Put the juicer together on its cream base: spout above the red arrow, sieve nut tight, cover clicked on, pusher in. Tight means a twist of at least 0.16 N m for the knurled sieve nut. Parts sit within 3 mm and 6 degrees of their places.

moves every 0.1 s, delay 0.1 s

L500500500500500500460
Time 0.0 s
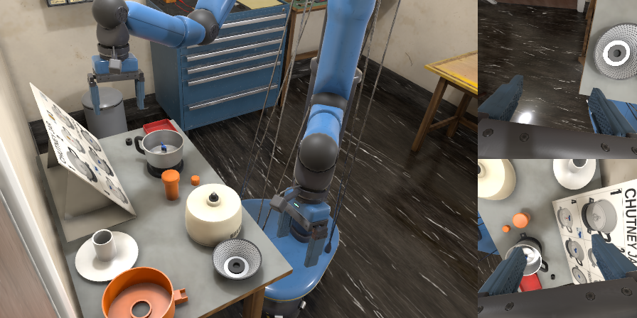C539 R428634460496599489411492456094e475605526 L535672386492597476454518587094e562635475

R508500502496499501500 L491500501501503501460
R520499506491498502500 L476500502503507502460
R533499510486496502500 L460499503504511503500
R544499512480495503500 L447499505505515505460
R552499515479494503500 L440500506506517506460
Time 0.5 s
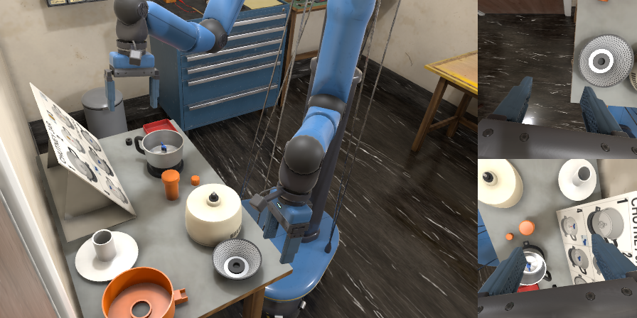C539 R439633463494596472413482455094e481614533 L522673387486597481465513593063e559634472

R555498517481493501500 L437500505506518507500
R555498517484493499500 L436499505505519508500
R556499517487493496500 L436499504504519509500
R557499518490492494500 L436499504504518510500
R557499519492491492500 L436499505504518510500
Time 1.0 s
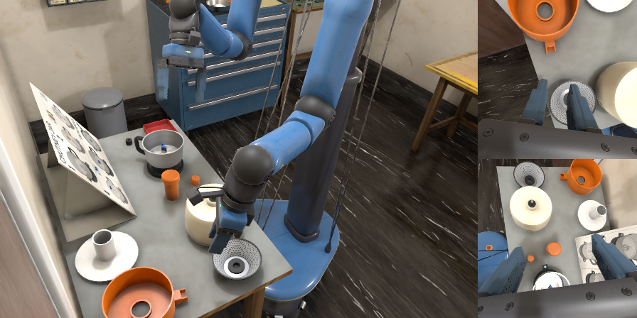C539 R472632474503582442418468451094e504633562 L483673389467594500502500600030e546629456

R557501520495491491500 L437498505503517510500
R557505521497490491500 L440498505502516511500
R557509521501489490500 L449498504501514510500
R557513522504489490500 L461498502500511508500
R555516522507488490500 L477499501500506505500
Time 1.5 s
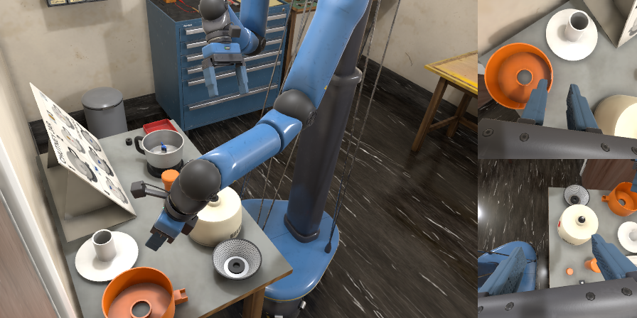C539 R499635484524578442423479440094e513635576 L456672391455588514528499596030e534621446

R554518522509488489500 L491500500
R545516518509489490500 L499500500
R533513514507492493500
R519508508504495496500
R508503503
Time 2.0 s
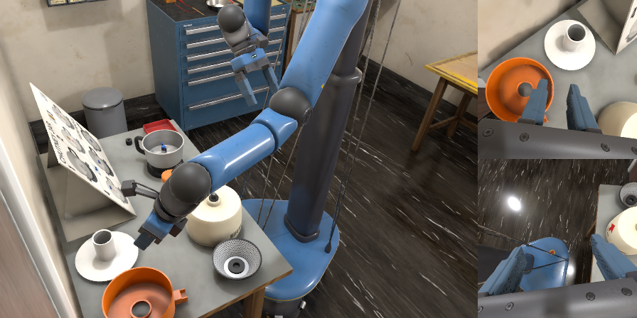C539 R522643495545579459434499425094e517635585 L452672391453587515531500595030e531619444

hold
hold
hold
R500502500 L500502500
R500509500e500509500 L500508500e500509500
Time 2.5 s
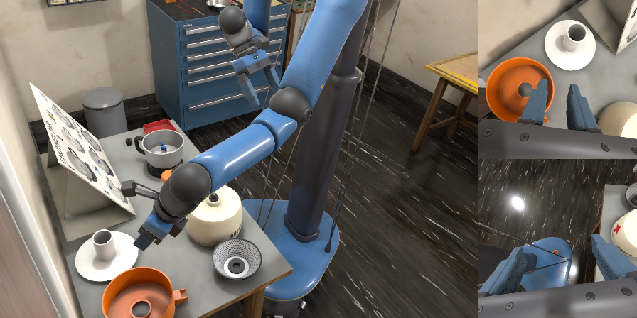C539 R523644495546579460434500425094e517635586 L452673391453587515531500595030e531619444

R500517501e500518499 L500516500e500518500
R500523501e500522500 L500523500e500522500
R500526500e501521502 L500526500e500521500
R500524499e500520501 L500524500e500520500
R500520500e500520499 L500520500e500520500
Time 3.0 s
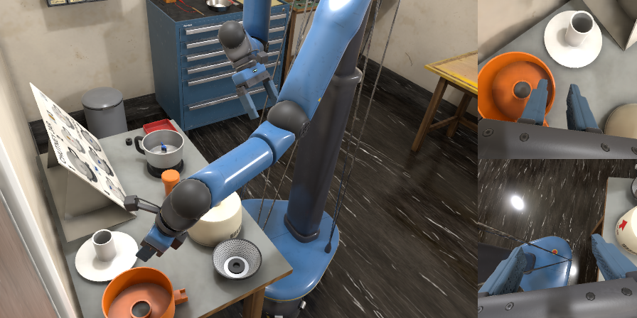C539 R523656495546579460434500425094e517646587 L452685391453587515531500595030e531629444

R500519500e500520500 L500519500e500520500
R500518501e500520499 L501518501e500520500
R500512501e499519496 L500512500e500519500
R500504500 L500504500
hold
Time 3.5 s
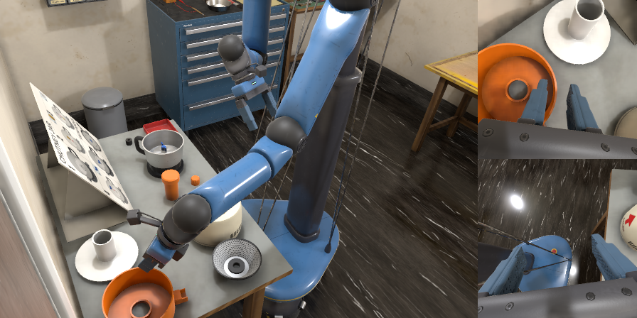C539 R523663495546579460434500425094e517655586 L452692391453587515531500595030e531639444

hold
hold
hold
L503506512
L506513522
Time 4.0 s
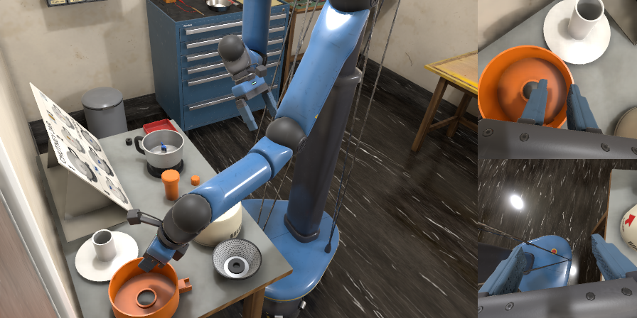C539 R523663495546579460434500425094e517655586 L452692391452587515531500595030e531639444

L505522518
L502528508
L501527503
L500520500
L500511499
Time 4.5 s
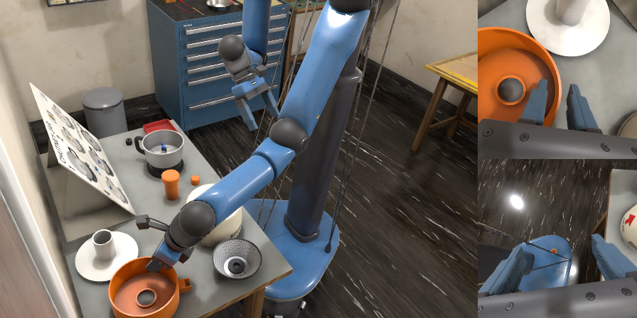C539 R523663495546579460434500425094e517655586 L454705398453587515531500595030e533642449

hold
hold
L501499501500500500470
hold
hold
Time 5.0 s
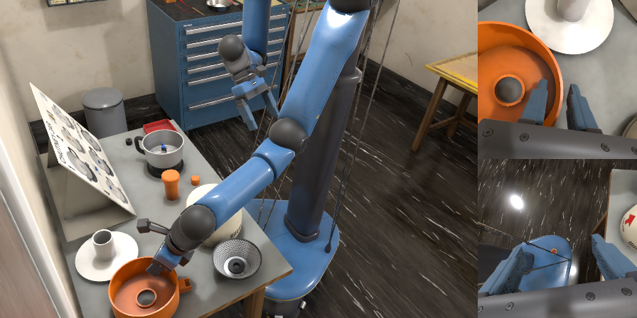C539 R523663495546579460434500425094e517655586 L454707398453587515531500595030e533642448

hold
hold
hold
hold
hold
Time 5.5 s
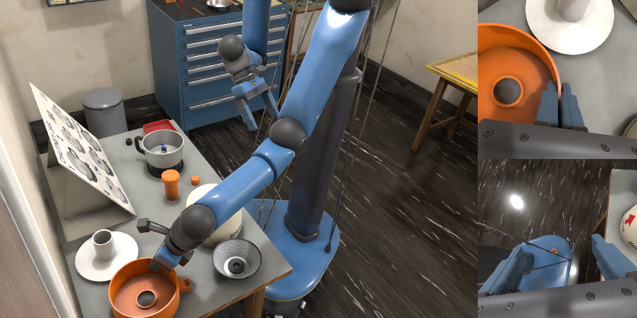C539 R523663495546579460434500425094e517655586 L454706398452587515531501595008e533642449

L500501500501500500500
L500498500
L501485501
L502470503
L506456510500499500500
L511448520500498500500
